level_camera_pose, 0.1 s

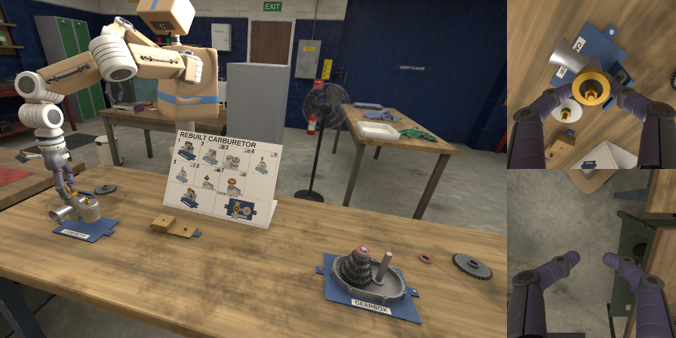R -734 251 1291, 0 100 0, -27 0 -96, 26, tips 0 -22 146, 0 21 147. L -551 407 609, 0 100 0, -40 0 92, 37, tips 0 27 146, 0 -27 146. Base. Camera 544, 2 44 90, 100 -5 0
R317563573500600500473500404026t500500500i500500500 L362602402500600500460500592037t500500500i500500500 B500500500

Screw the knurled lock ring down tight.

Rt500501500 L362602402501600500461500592022t500478492i500532487
